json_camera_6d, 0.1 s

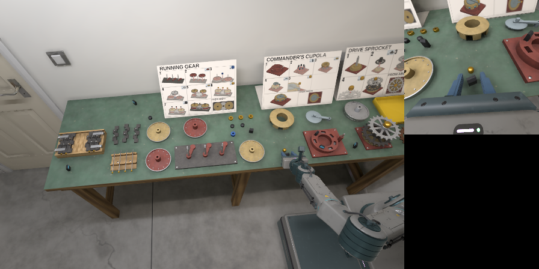R 435 100 1221, 1 -32 95, 100 -3 -2, 39. Base. Camera 1127, -3 -53 -84
{"arm": {"position": [0.435, 0.100, 1.221], "rotation": [-0.033, -0.947, -0.321, 0.999, -0.028, -0.021], "gripper": 0.039}, "base": [0.000, 0.000, 0.000]}

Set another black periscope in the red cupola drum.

{"arm": {"position": [0.435, 0.100, 1.221], "rotation": [-0.033, -0.947, -0.321, 0.999, -0.028, -0.021], "gripper": 0.000}, "base": [0.000, 0.000, 0.000]}
